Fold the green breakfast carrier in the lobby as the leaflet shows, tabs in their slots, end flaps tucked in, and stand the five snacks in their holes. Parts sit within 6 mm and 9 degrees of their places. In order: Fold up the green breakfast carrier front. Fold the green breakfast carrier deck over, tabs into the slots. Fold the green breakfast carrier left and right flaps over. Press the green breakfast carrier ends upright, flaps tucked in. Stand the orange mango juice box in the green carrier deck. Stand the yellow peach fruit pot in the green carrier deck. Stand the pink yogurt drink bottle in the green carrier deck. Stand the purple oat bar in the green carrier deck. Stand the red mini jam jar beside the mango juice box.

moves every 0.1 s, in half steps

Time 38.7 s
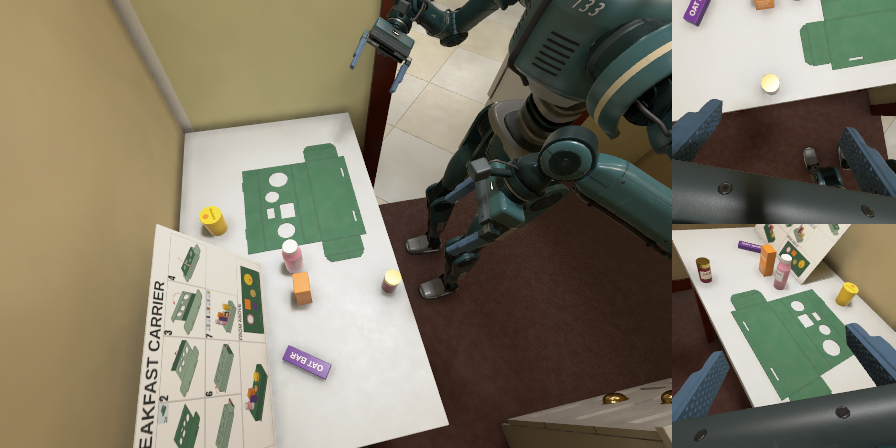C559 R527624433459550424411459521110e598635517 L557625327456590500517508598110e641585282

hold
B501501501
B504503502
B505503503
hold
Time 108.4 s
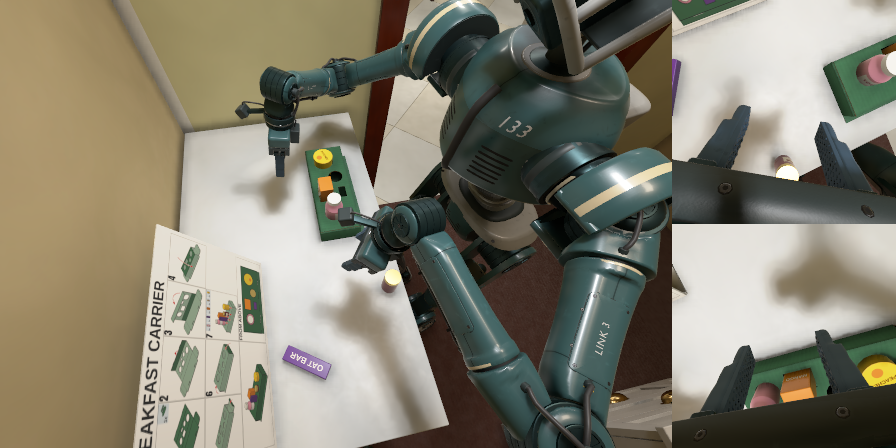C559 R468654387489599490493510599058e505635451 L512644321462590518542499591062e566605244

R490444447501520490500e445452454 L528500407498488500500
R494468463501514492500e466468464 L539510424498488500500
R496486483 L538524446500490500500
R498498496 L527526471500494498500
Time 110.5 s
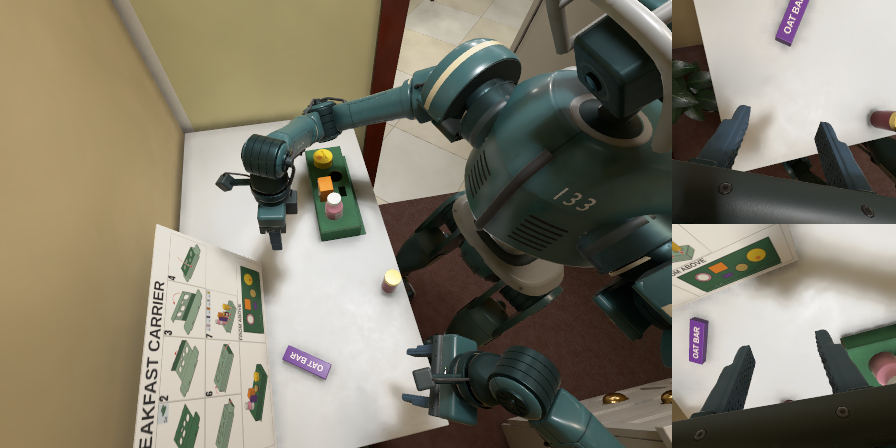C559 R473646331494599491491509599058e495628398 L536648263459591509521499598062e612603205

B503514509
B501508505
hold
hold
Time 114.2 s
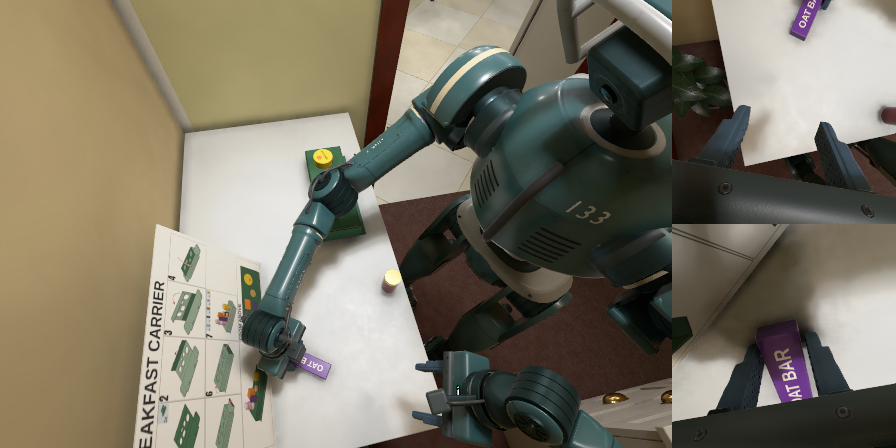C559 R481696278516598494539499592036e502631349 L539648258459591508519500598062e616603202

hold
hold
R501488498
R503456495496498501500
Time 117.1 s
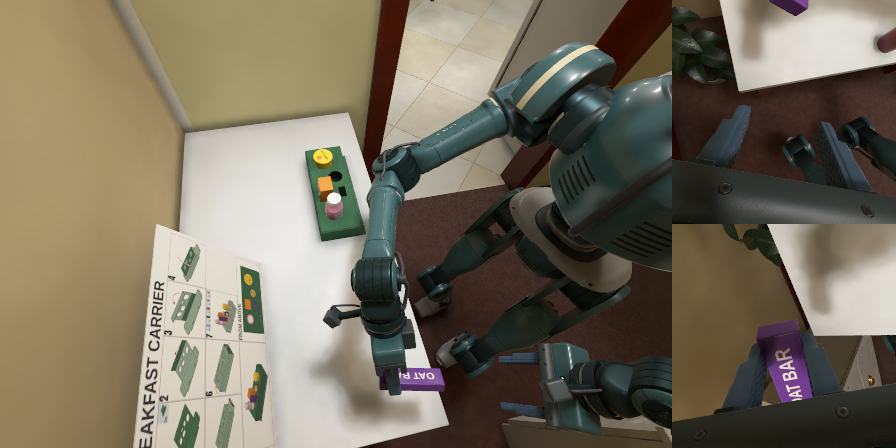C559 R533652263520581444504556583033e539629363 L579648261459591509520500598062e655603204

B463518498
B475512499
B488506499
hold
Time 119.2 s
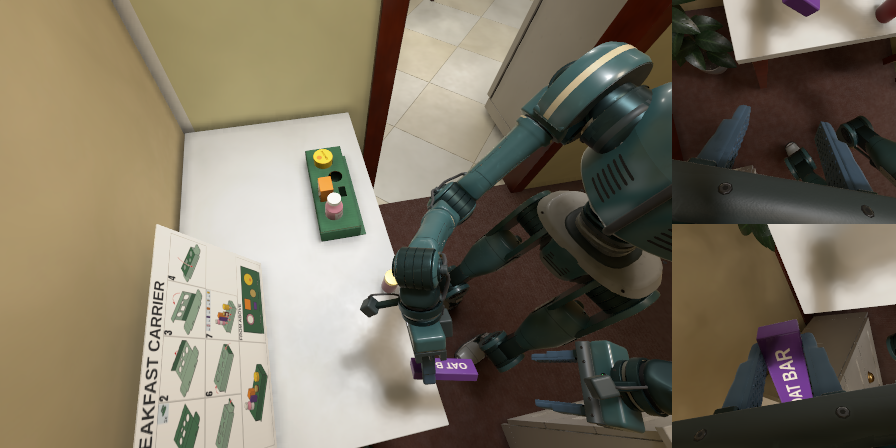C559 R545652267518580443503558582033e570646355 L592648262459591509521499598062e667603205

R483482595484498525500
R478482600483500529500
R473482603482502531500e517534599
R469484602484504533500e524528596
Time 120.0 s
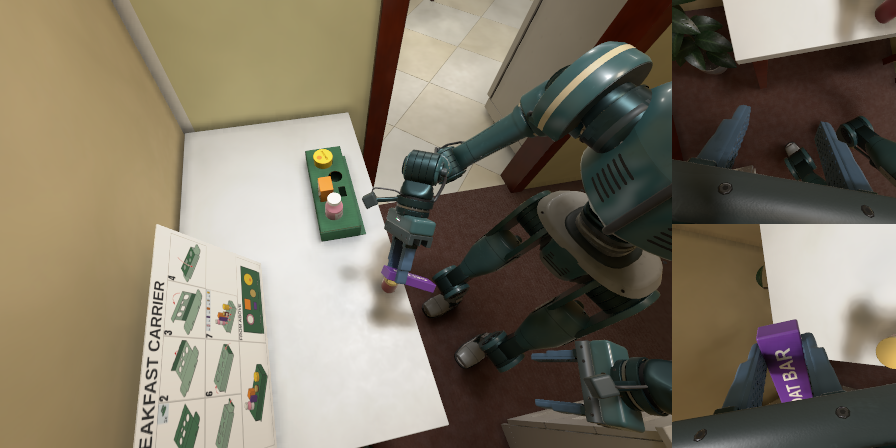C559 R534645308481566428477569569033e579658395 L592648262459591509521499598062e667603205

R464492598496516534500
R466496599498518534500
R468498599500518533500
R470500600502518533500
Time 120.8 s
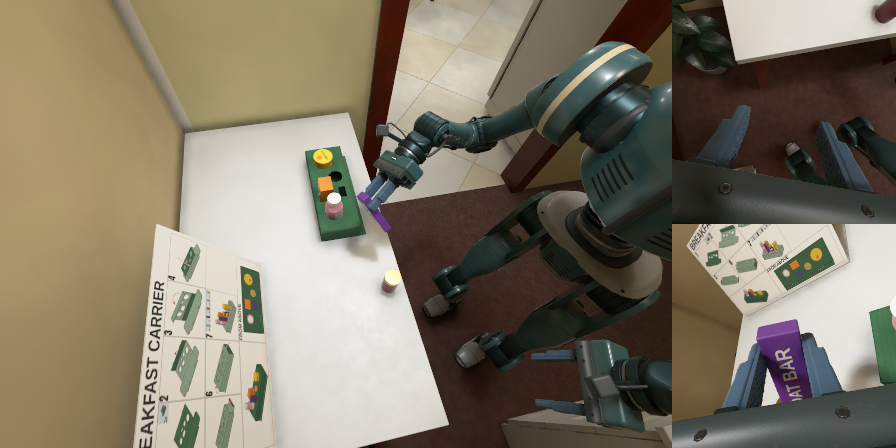C559 R521644352434545439463551578033e610659421 L592648262459591509521499598062e667603205

R481510594513522530500e579496513
R484514591516520528500
R485518587518520529500
R485520581518520527500
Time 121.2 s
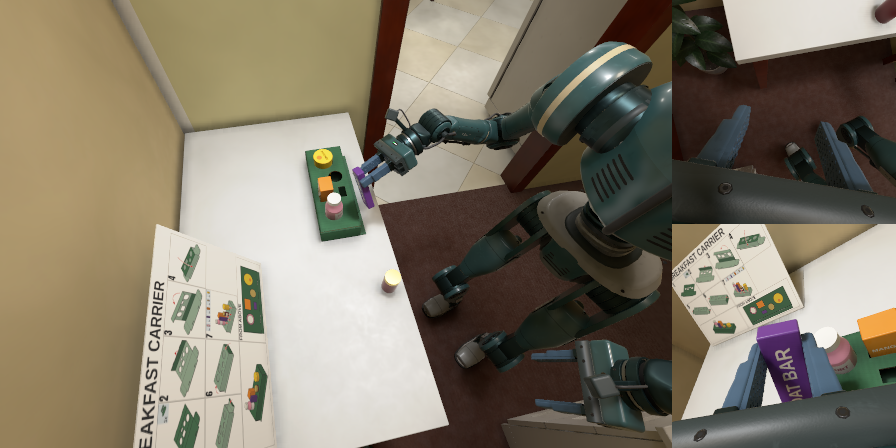C559 R517646371418534454466534587033e625657424 L592648262459591509521500598062e667603205

R483524572521520526500
R479532563523520524500
R475538554525520525500e527520455
R470542538523518522500e515530438
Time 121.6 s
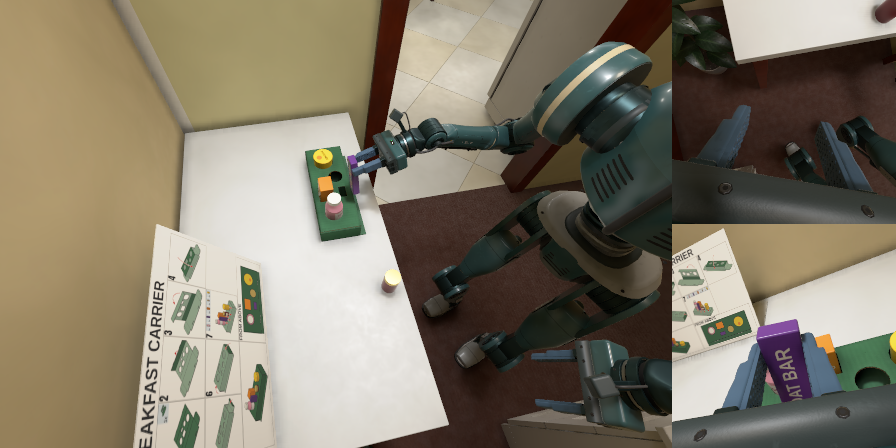C559 R513651383408525469473516595033e634659418 L592648262459591509521500598062e667603205

R467544525522516518500e501532426
R472534512516510512500e496524441
R487518503507504506500e497512470
Re500504492
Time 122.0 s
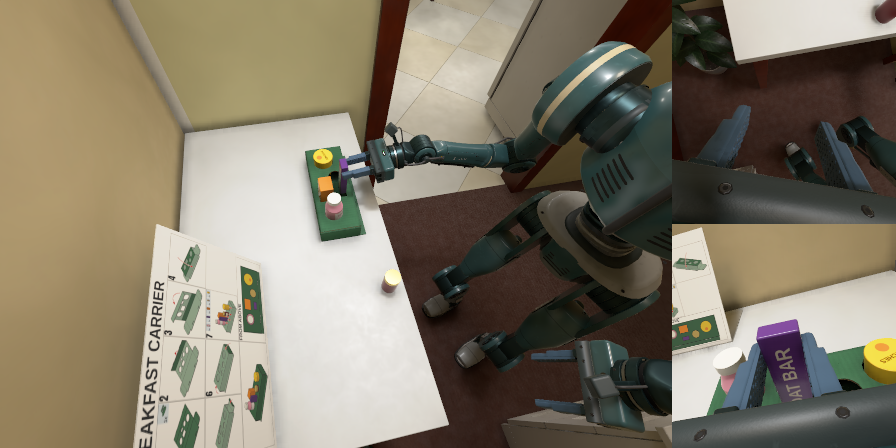C559 R507659388403517481481500598033e633664407 L591648262459591509521500598062e667603205

hold
hold
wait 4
R501500494
R504500491
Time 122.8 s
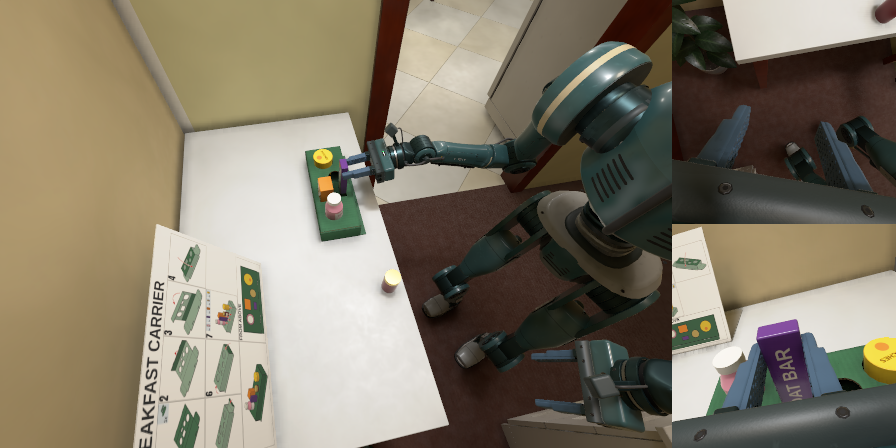C559 R507659388403517481481500598033e634664407 L592648262459591509521500598062e667603205

R504502493e503506480
R501504496e502506482
R498508500e501504486
R498510500e500502490
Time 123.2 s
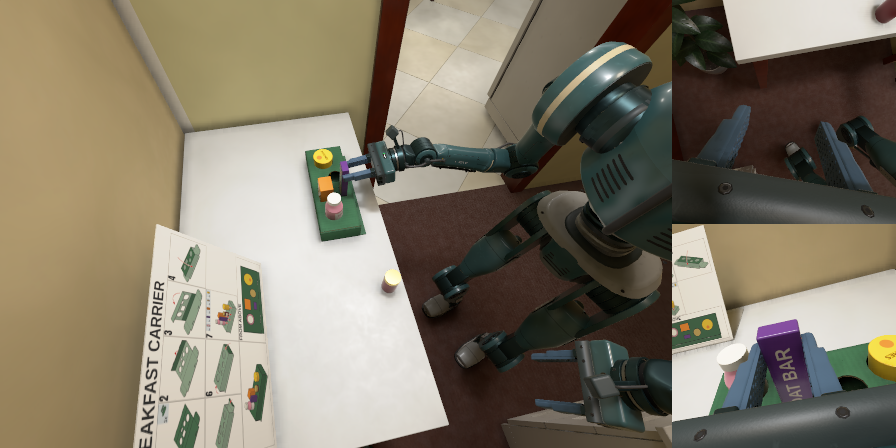C559 R508660387403517481481500598033e634665403 L592648262459591509521500598062e667603205

Re501502494
hold
hold
R498498500
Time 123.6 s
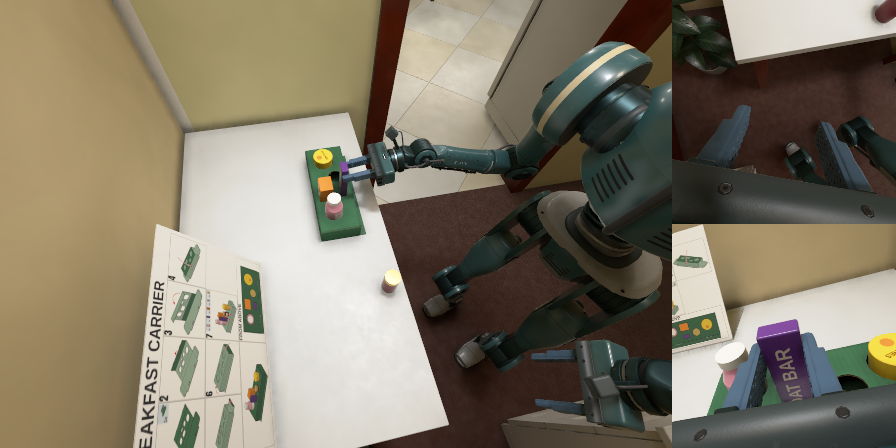C559 R508661387403517481481500598033e634665403 L592648262459591509521500598062e667603205

R496492501e495504488
Re494506484
R498496500
R500506500
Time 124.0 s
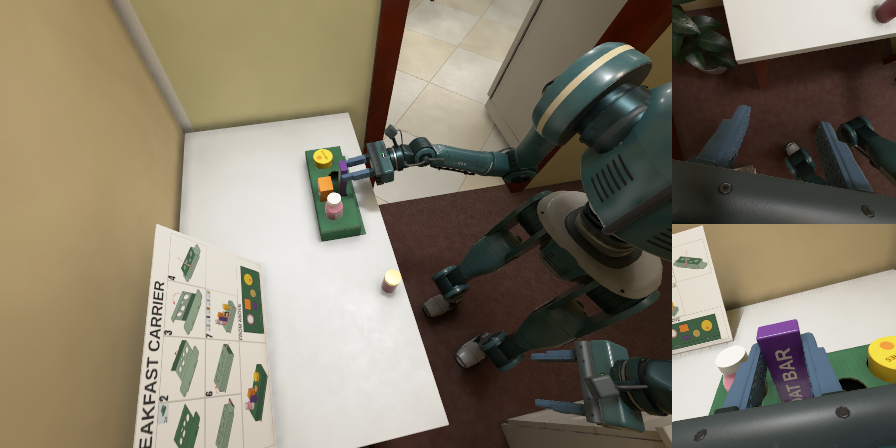C559 R507660387403517481481500598033e633666400 L592648262459591509521500598062e667603205

R500512500
hold
hold
hold
R502500500500500498500
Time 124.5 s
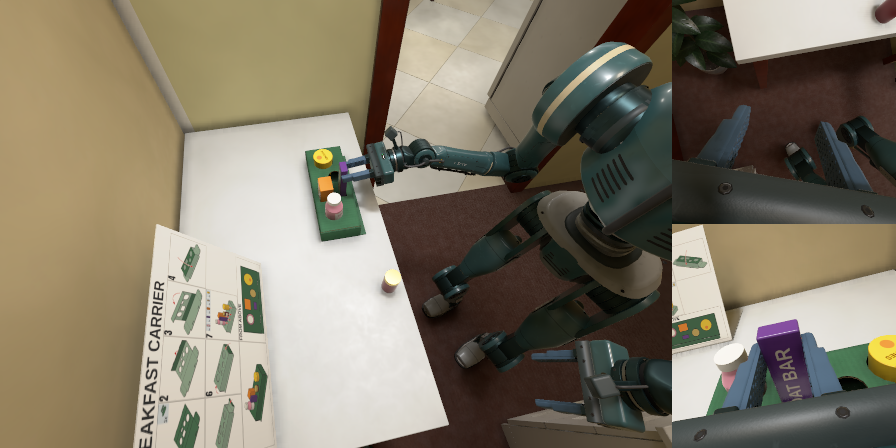C559 R507661387403517481481500598033e634666401 L592648262459591509521500598062e667603205

R502494500
R502494500
hold
R500506500
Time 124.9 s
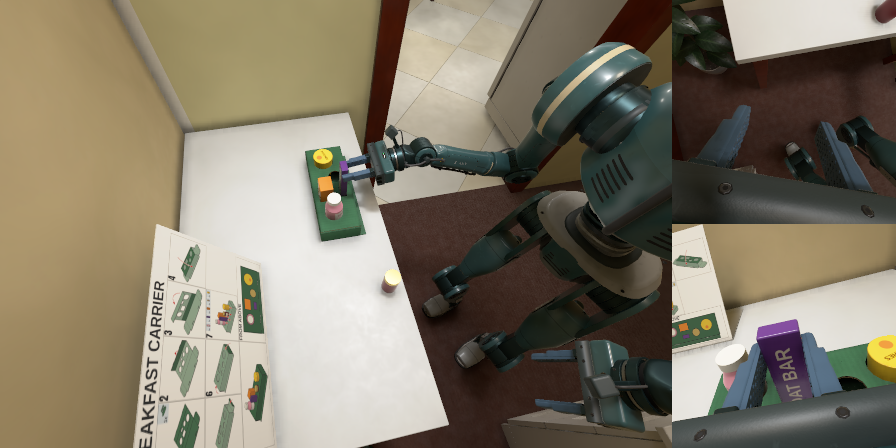C559 R507660387403517481481500598033e634666400 L592648262459591509521500598062e667603205

R500512500
R500510500
hold
hold
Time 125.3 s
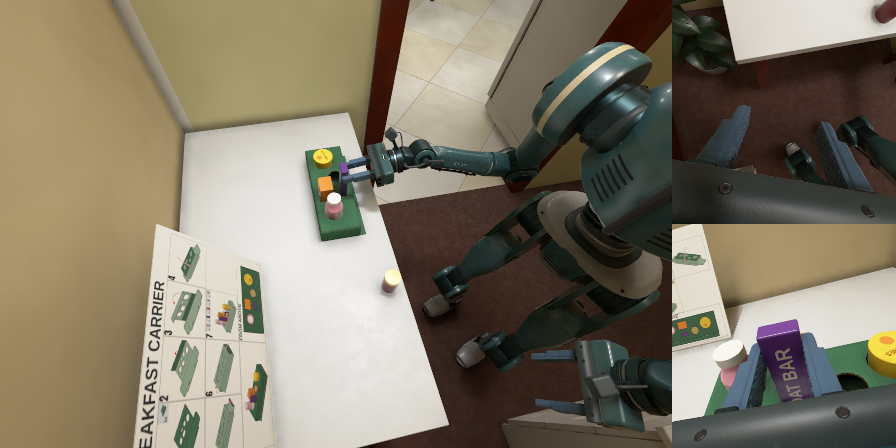C559 R507662387403517481481500598033e634666401 L592648262459591509521500598062e667603205

R500518500
R500534500
R501544502
R502542500e505496505
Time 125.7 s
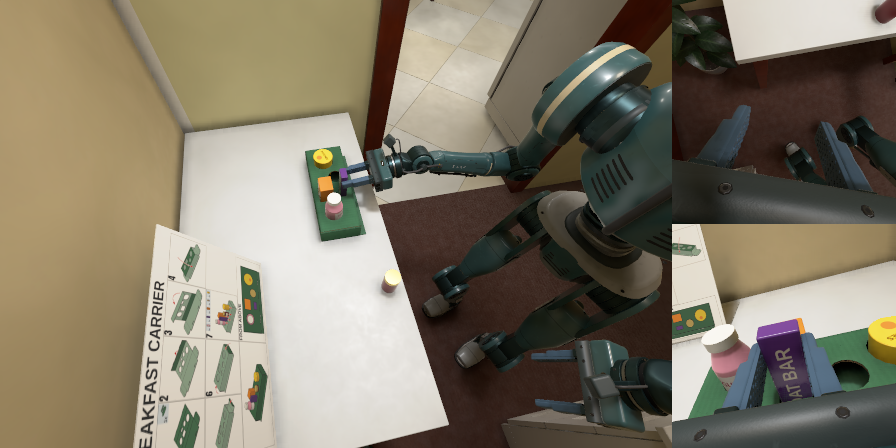C559 R507667387403517481481500598033e635665402 L592648262459591509521500598062e667603205

R500536500e502498499
R500526500e501500496
R500516500e500500498
hold
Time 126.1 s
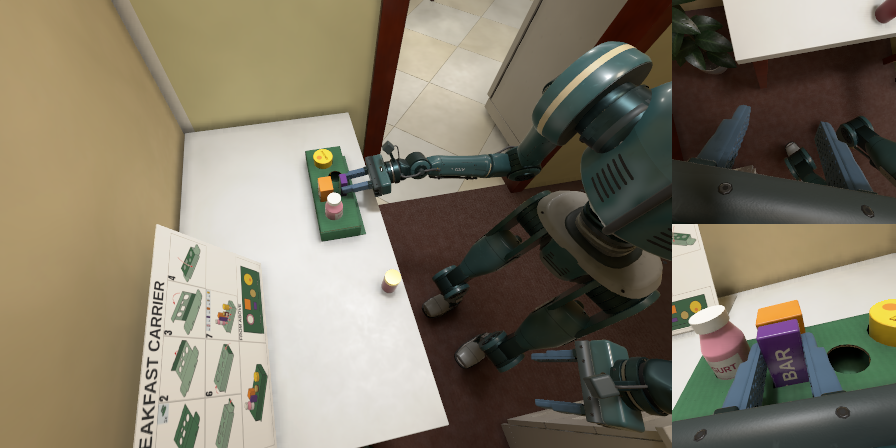C559 R507673387403517481481500598033e635665402 L592648262459591509521500598062e667603205

hold
hold
R500500500500500500531
hold
hold
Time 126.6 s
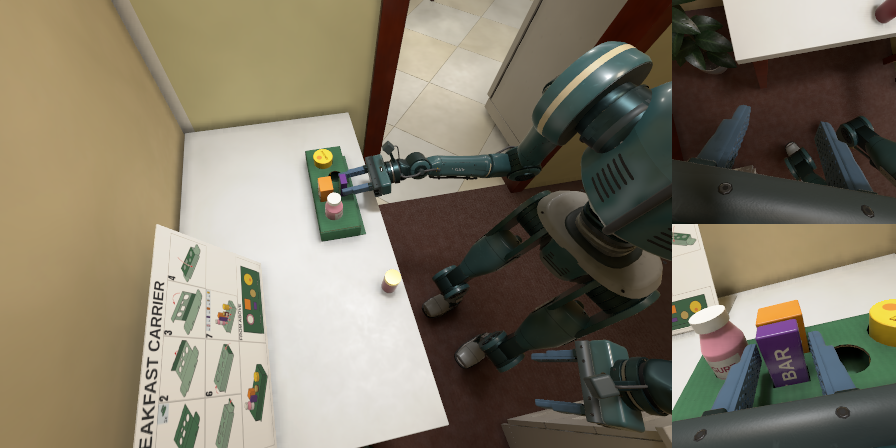C559 R507673387403517481481500598050e635665402 L592648262459591509521500598062e667603205

hold
hold
hold
R512486501
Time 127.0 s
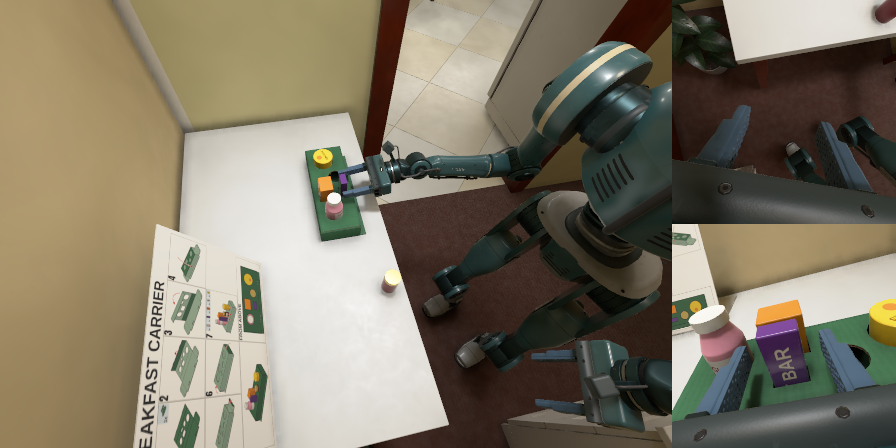C559 R508673387403517481481500598064e635665402 L592648262459591509521500598062e667603205

R532460506
R551438508503496495500
R564426507508490485500
R550432506513484479500
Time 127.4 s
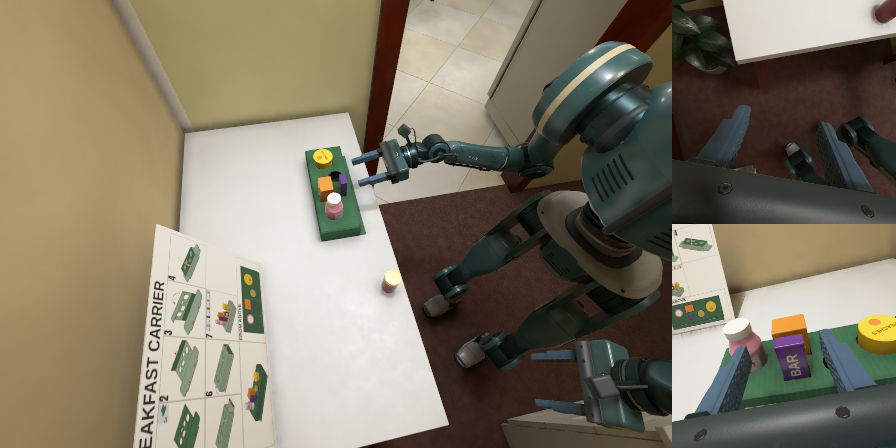C559 R519660389406525478477498597064e643663402 L592648262459591509521500598062e667603205

R517454506515482473500
R482466488515480471500e418500569
R459464457515480473500e376506552
R454460427514482475500
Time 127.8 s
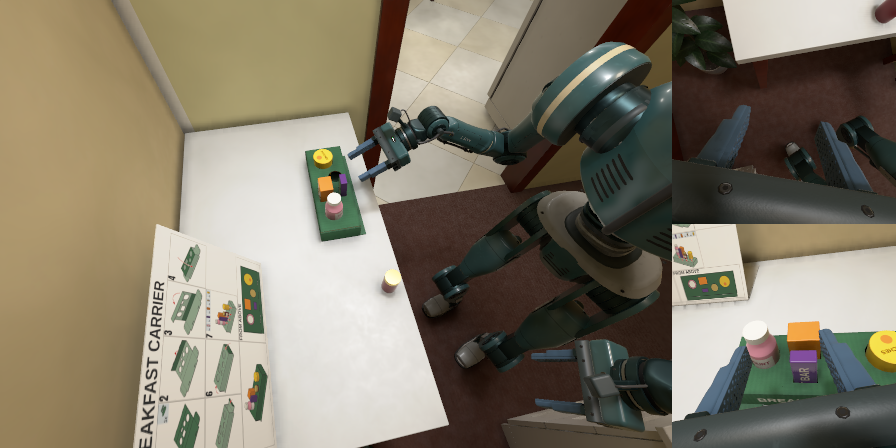C559 R516653385415543470464493593064e629662414 L592648263459591509521500598062e667603205

R463462407514484477500
R482468397513486479500
R500474391511486478500
R516484391511484478500
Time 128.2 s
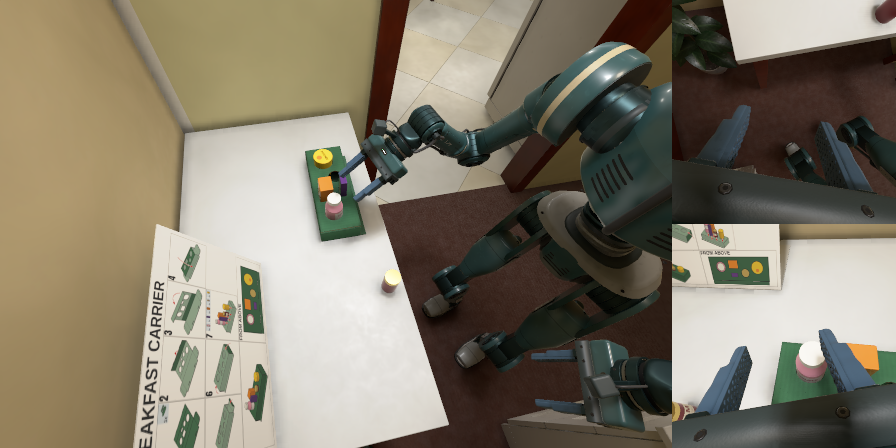C559 R512646361428561466452491587064e601662412 L592648262459591509521500598062e667603205

R533494391514484477500
R550508397514482477500e424480473
R562520404514482475500e431468498
R570538414515482473500e438462510
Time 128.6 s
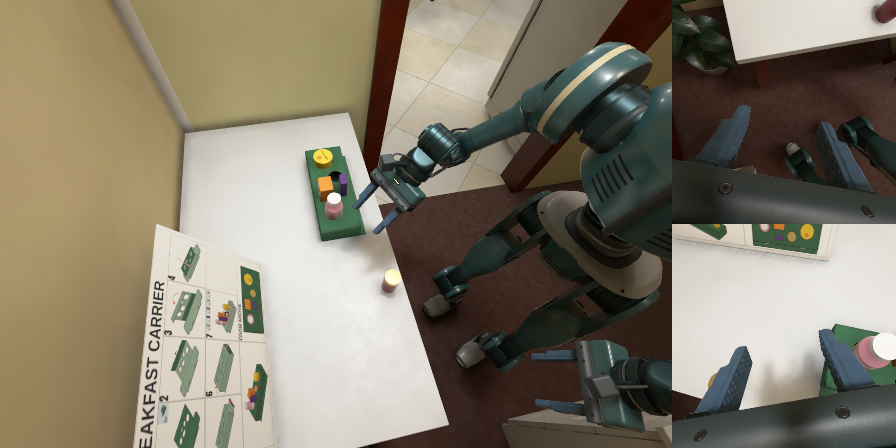C559 R522649341444576466441492580064e584658407 L592648262459591509521500598062e667603205

R570554422515480473500e445464505
R564568429515480471500e451468500
R557578434513480470500e454470495
R548580446513482472500e462474495
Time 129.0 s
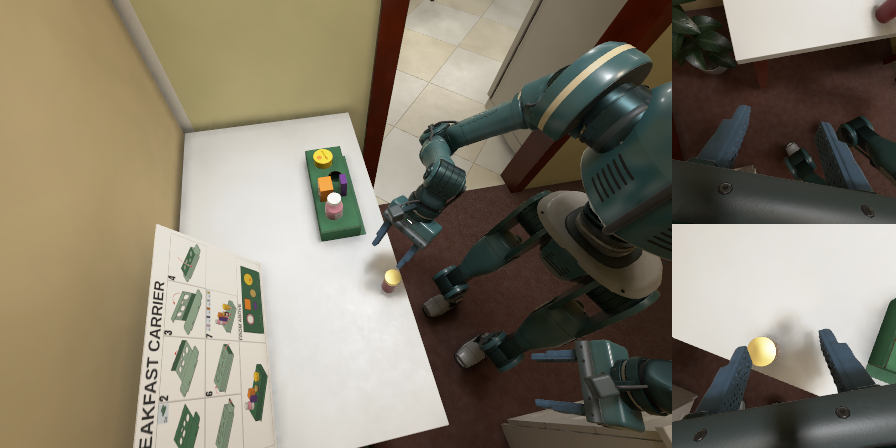C559 R535663326465589470429496571064e573650407 L592648262459591509521500598062e667603205

R536576463512484476500e479488493
R524554479506488483500
R513526491
hold
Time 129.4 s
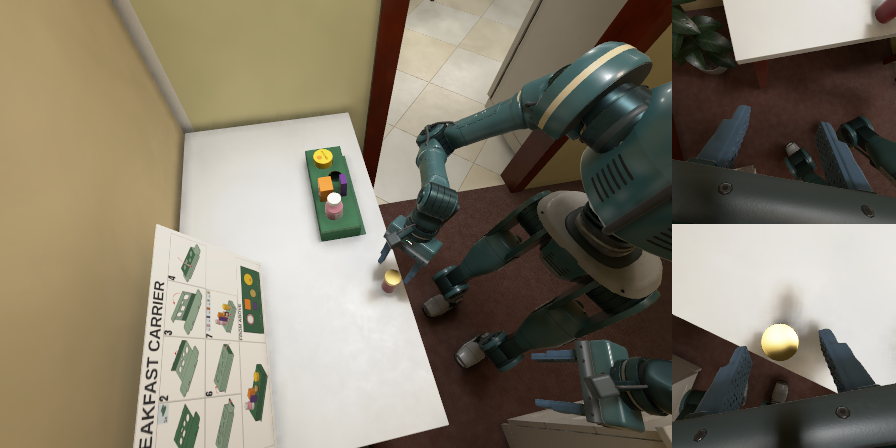C559 R539673323475593472425500566064e571649405 L592648262459591509521500598062e667603205

R500500500
hold
R500510498
R504526493
R504540491
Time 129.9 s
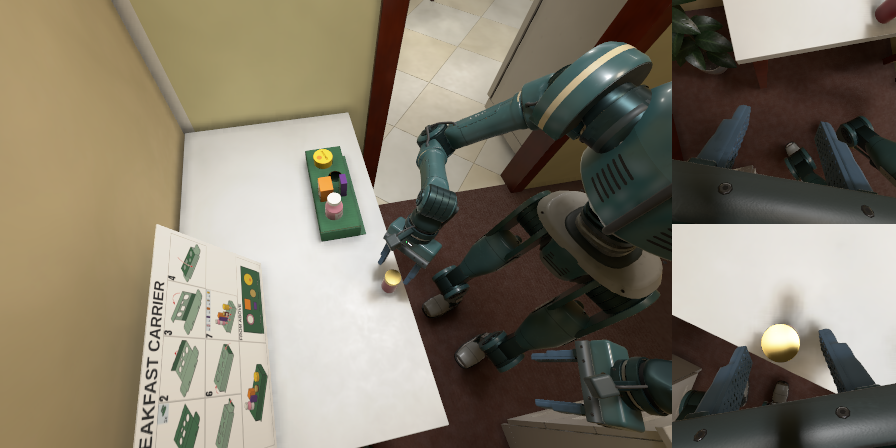C559 R539674323475593472425500566064e571650405 L592648262459591509521500598062e667603205

R500546492
R497536495
hold
R500504500
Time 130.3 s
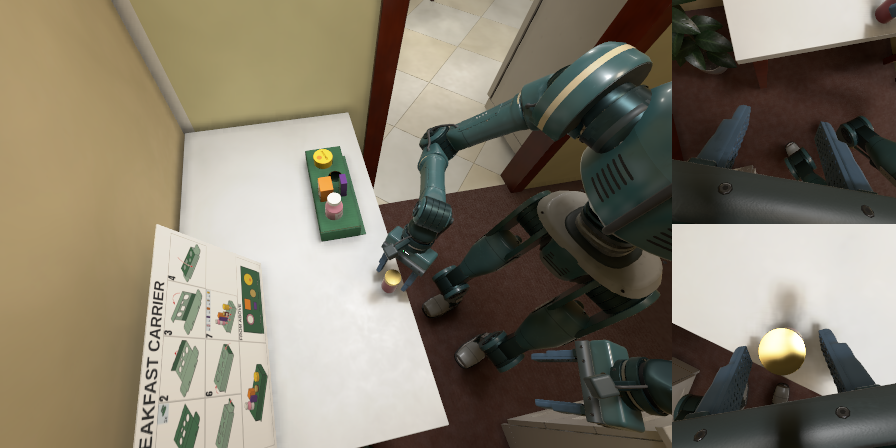C559 R539682321476593472425500566064e574651405 L592648262459591509521500598062e667603205

hold
hold
R500500500500500500466
hold
hold
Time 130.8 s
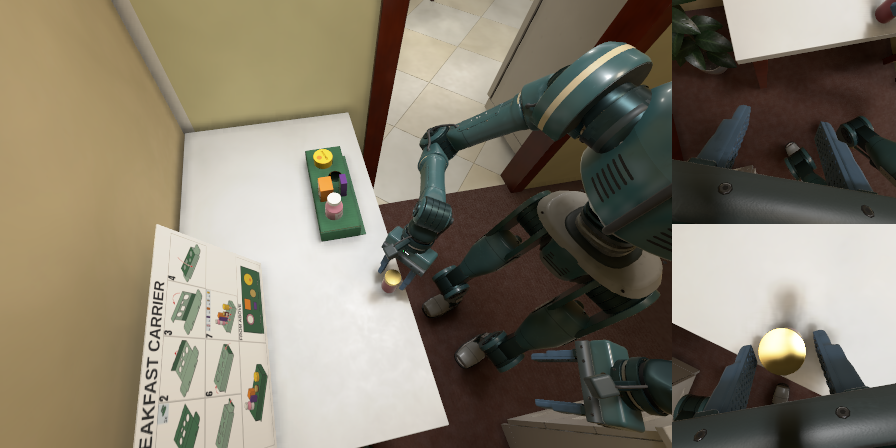C559 R539682321475593472425500566050e574651405 L592648262459591509521500598062e667603205

hold
hold
hold
R499486506
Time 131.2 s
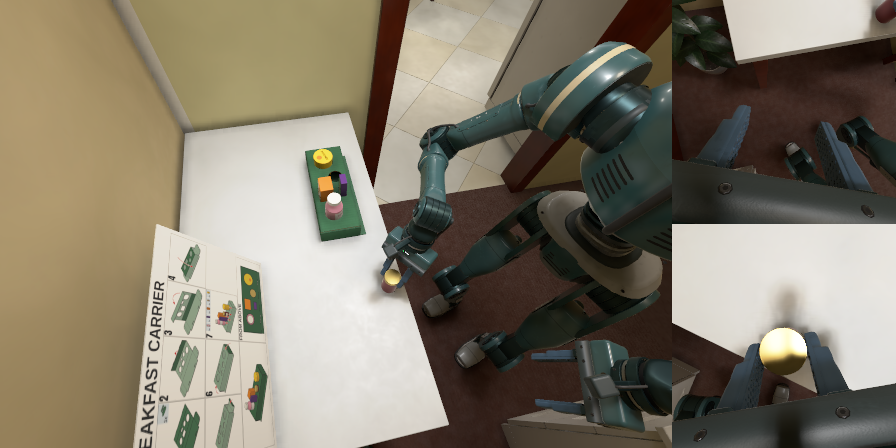C559 R539682321476593472425500566039e574651405 L592648262459591509521500598062e667603205

R498462518500502500500
R497448545500504500500
R495454579500508500500
R494468603500510500500
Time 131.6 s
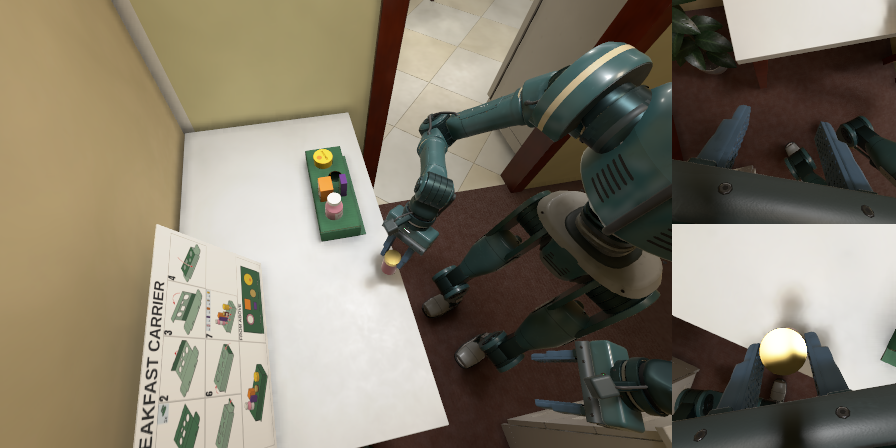C559 R539673333474593473428500569039e573647413 L591648262459591509521499598062e667603205

R492474609500510500500e531454602
R492478611500510500500
R492480611500510500500
R490482609502510500500
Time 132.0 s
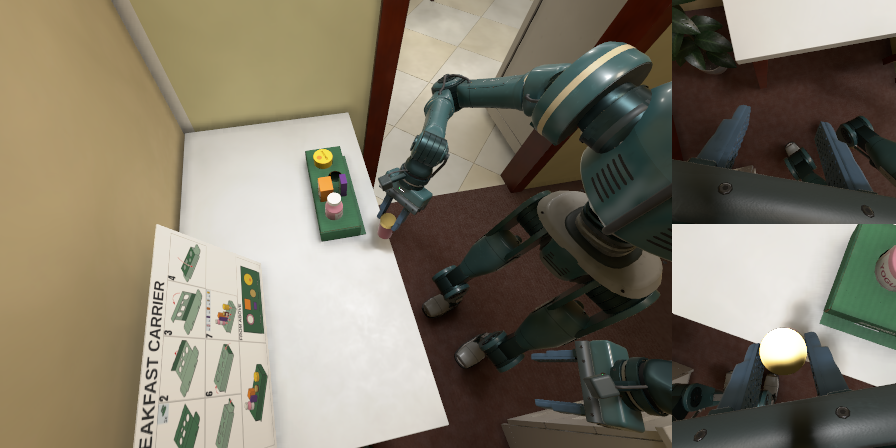C559 R537668357473593474433501574039e581635435 L591648262459591509521499598062e667603205

R490484602502510500500e553432577
R489484598500510500500e567464553
R485484603500510500500e581494538
R481484611502510500500
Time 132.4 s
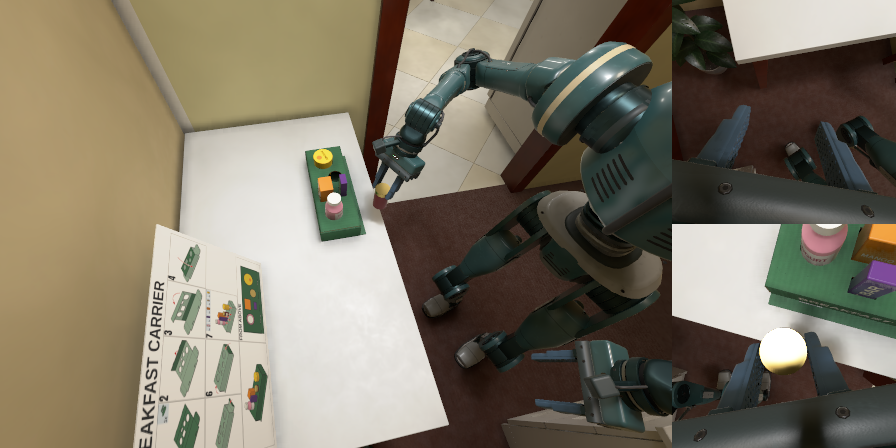C559 R534664377471593476437501578039e594625448 L592648262459591509521499598062e667603205

R479484614502512500500
R473484611502512500500
R466484607500510500500
R454484598500510500500
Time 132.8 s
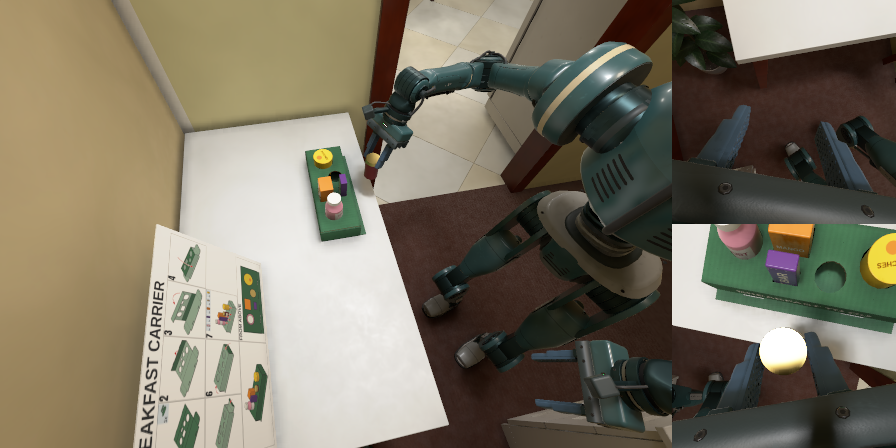C559 R528661400469593478443500582039e607628450 L592648262459591509521499598062e667603205

R432484578500512500500
R415486545502512500500
R406494498500510500500
R411506468500510500500
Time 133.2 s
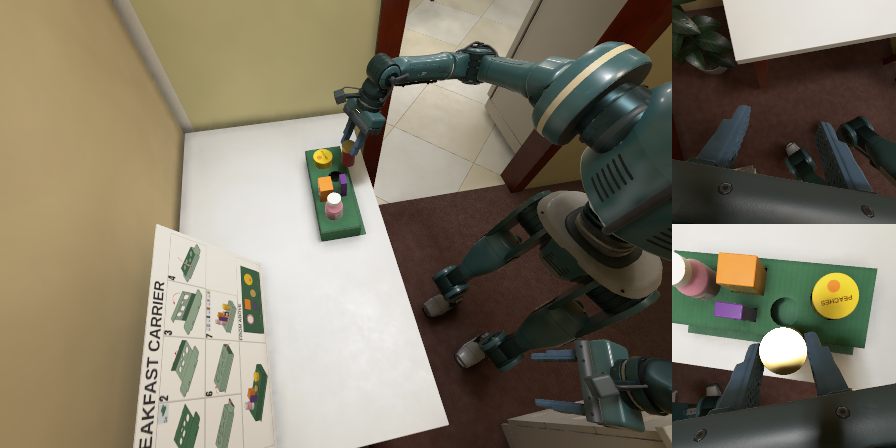C559 R510659406468593481450501586039e596623450 L592648262459591509521500598062e667603205

R435526464500508500500e431444496
R461536472502506500500
R485526486
R497508495
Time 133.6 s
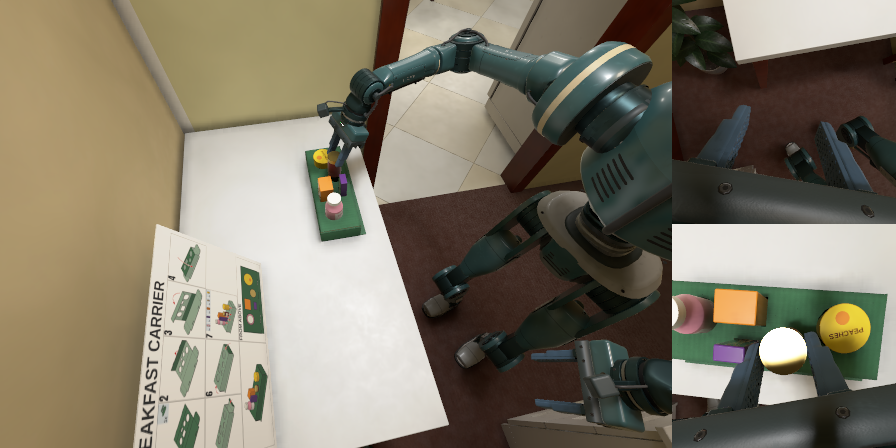C559 R503664402467593483453500588039e586614449 L591648262459591509521500598062e667603205

hold
hold
hold
R504512501498500501500
R505520503
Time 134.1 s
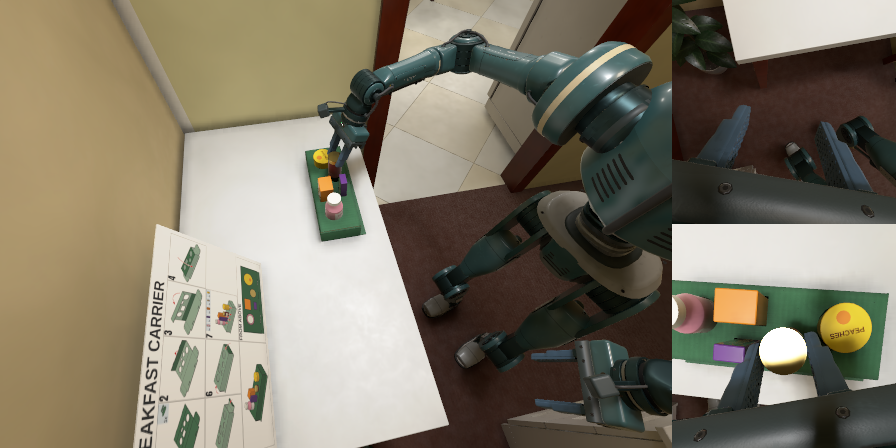C559 R503665401467593482453500588039e586615449 L591648262459591509521500598062e667603205

R503520503
R500514500
R500512498
R502512500
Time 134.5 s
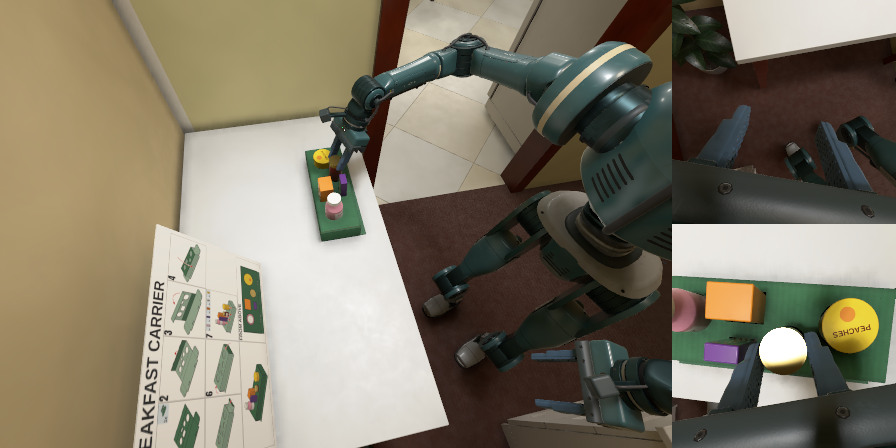C559 R504669402467593482452500588039e587616449 L591648262459591509521500598062e667603205

R500508500
hold
hold
hold
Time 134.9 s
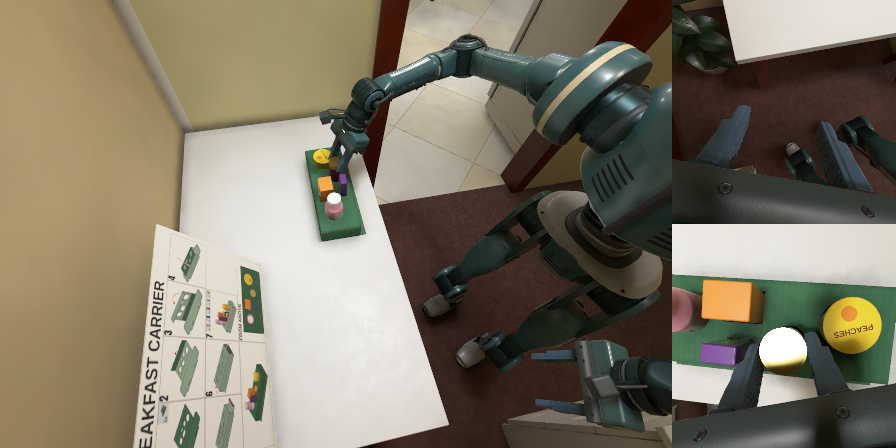C559 R504670402467593482453500588039e587617449 L592648262459591509521500598062e667603205

R500516500
R500534500
R500544500
R500542500
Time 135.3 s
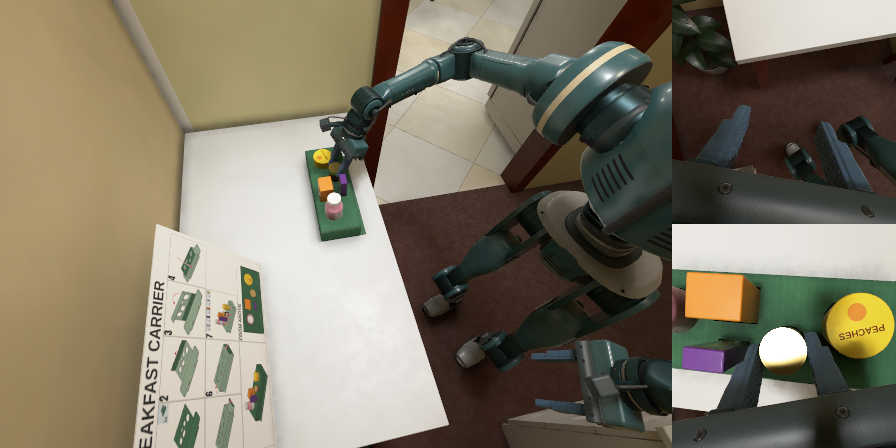C559 R504676402467593482452500588039e587618448 L591648262459591509521500598062e667603205

R500534500
R500524498
hold
R500502500
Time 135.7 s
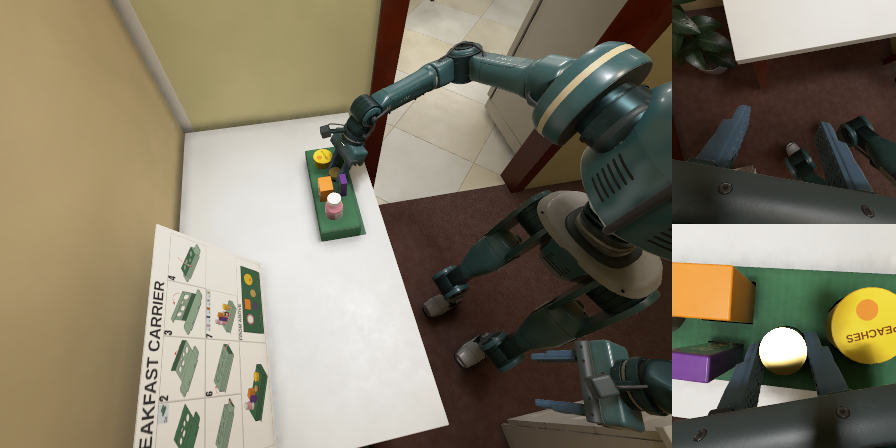C559 R504681402467592482452500588039e587620448 L592648262459591509521500598062e667603205

hold
hold
R500500500500502500510
R500500500500502500509
R500500500500500500500
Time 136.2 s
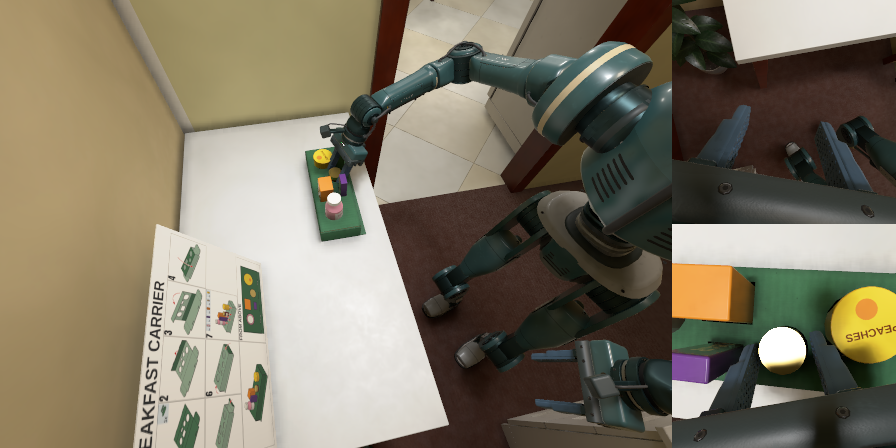C559 R504681402466592482453500588048e587620448 L592648262459591509521500598062e667603205

hold
R502496500
R505476503
R509452506
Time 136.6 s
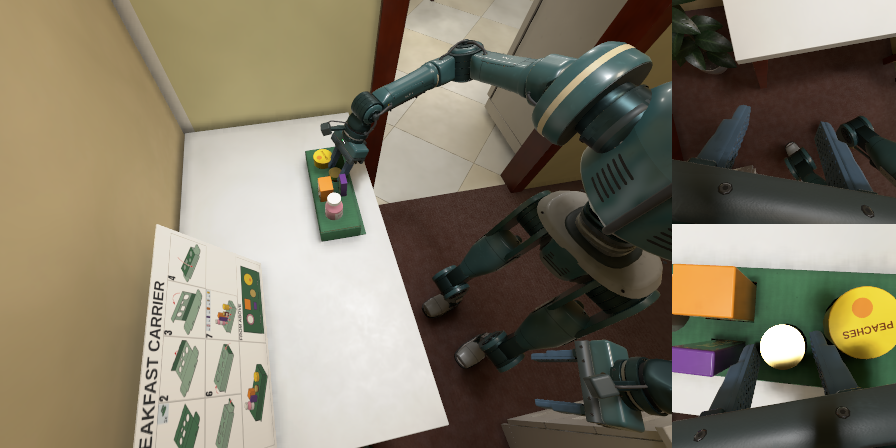C559 R504679402467592482453500588048e588619448 L591648262459591509521500598062e667603205

R511428507
R513416507
R513410507
R513414507
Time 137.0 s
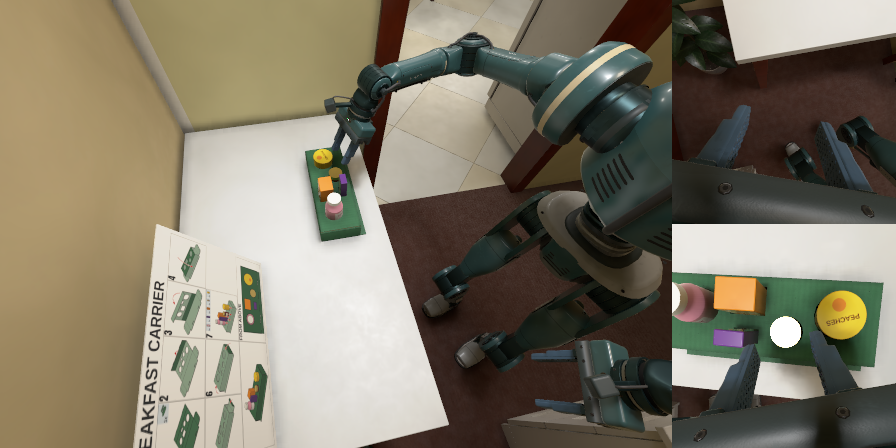C559 R507663403466592482453500588048e590617450 L592648262459591509521500598062e667603205

R509426504
R507442504
R503466503
R502488500
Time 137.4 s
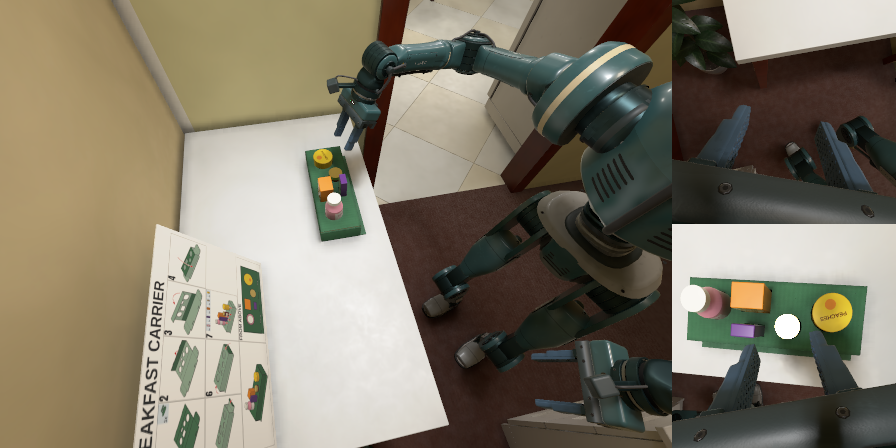C559 R508650404466592482453500588048e590616451 L592648262459591509521500598062e667603205

hold
hold
hold
hold
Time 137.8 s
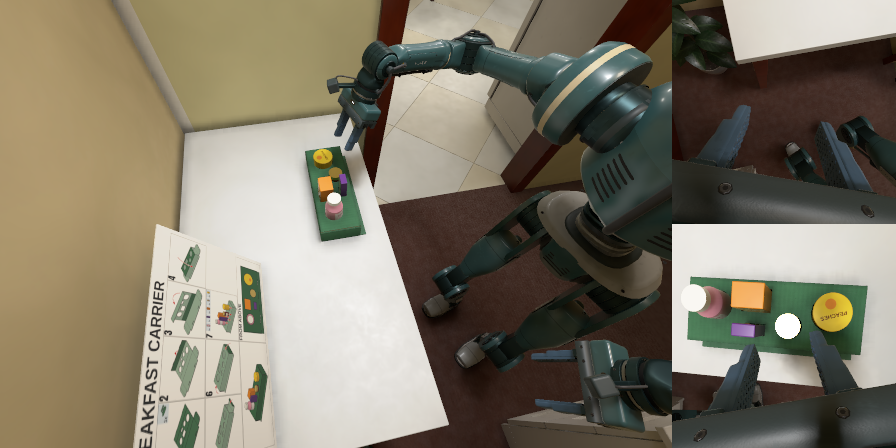C559 R508650404466592482453500588048e590616451 L592648262459591509521500598062e667603205

hold
hold
hold
hold
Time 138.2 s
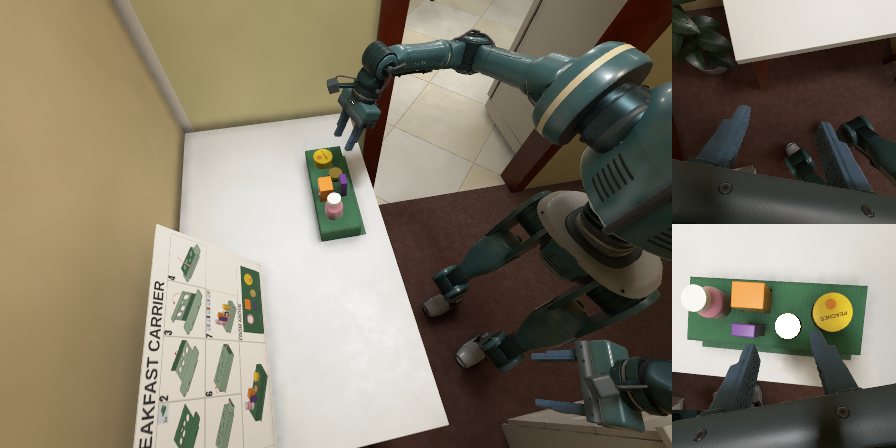C559 R508650404466592482453500588048e590616451 L592648262459591509521500598062e667603205

done
